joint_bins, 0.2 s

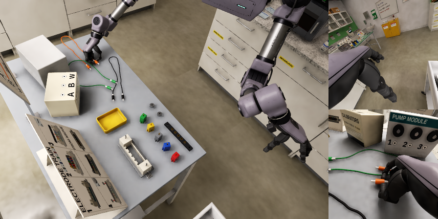R joints -27 45 57 -42 26 122, 292 -567 5, 17 42 -89, 88 -47 -5, 1, tips 15 33 108, 22 56 109, 5 44 70, -11 40 62, -27 37 56. L joints 28 3 94 -48 -109 83, 513 424 324, 21 20 -96, 22 -96 -15, 96, tips 15 12 123, 26 -105 124, 5 -106 125, -16 -106 122, -40 -102 103. Torso joints 655. Base. Camera 1057 148 1012, -56 -18 -81, -47 87 13

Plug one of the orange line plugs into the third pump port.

113 139 146 137 119 134 0 127 126 129 128 130 129 128 128 127 128 128 127 128 128 127 128 128 128 128 128 128 255 128 128 128 128 128 128 128 128 128 128 128 128 128 128 128 128 128 128 128
